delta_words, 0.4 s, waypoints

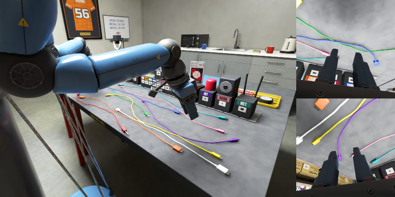R 145 252 471, 41 91 10, -24 0 97, 30. L -348 253 1032, 26 91 33, -79 0 61, 30. Base. Camera 377, 0 39 92, 100 1 0

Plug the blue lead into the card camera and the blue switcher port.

R near 1 L near 1 B559550529
